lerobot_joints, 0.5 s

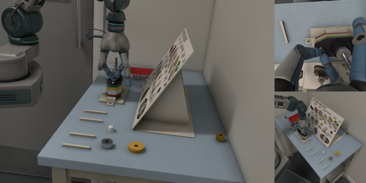R joints -70 106 20 103 0 57 -54, 426 -67 104, 0 0 -100, 95 32 0, 1, tips 0 -9 157, 99 0 155, 0 11 157, -98 0 156. Torso joints 593. Base. Camera 187 -1010 430, 31 88 -37, 95 -31 7
{"j1.pos": -70.4, "j2.pos": 106.1, "j3.pos": 19.8, "j4.pos": 102.9, "j5.pos": 0.3, "j6.pos": 57.3, "j7.pos": -54.2, "grip.pos": 1, "thumb_x.pos": 0.0, "thumb_y.pos": -8.9, "thumb_z.pos": 156.6, "index_x.pos": 99.5, "index_y.pos": 0.0, "index_z.pos": 155.3, "middle_x.pos": 0.0, "middle_y.pos": 11.2, "middle_z.pos": 157.3, "ring_x.pos": -97.5, "ring_y.pos": 0.0, "ring_z.pos": 156.0, "t1.pos": 593.5, "forward.pos": 0.0, "left.pos": 0.0, "turn_left.pos": 0.0}

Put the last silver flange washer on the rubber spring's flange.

{"j1.pos": -70.6, "j2.pos": 106.1, "j3.pos": 21.8, "j4.pos": 104.5, "j5.pos": 0.4, "j6.pos": 53.7, "j7.pos": -54.1, "grip.pos": 0, "thumb_x.pos": 0.0, "thumb_y.pos": 2.4, "thumb_z.pos": 150.0, "index_x.pos": 98.7, "index_y.pos": 0.0, "index_z.pos": 155.8, "middle_x.pos": 0.0, "middle_y.pos": -6.9, "middle_z.pos": 146.2, "ring_x.pos": -97.4, "ring_y.pos": 0.0, "ring_z.pos": 156.0, "t1.pos": 593.2, "forward.pos": -0.1, "left.pos": 0.0, "turn_left.pos": 0.0}
